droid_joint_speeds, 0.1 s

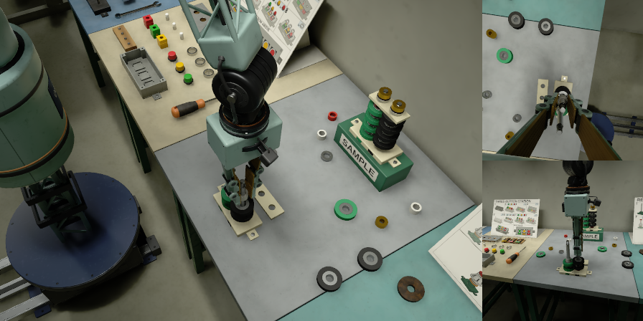R joints 54 43 117 -1 20 -144, 426 -550 131, -1 0 -100, -100 0 1, 25. Torso joints 227. Camera 159 -1014 970, 29 52 -81, 87 -49 0

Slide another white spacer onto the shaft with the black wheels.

[0.00, 0.11, 0.00, -0.01, -0.12, 0.00, 0.91, 0.000]
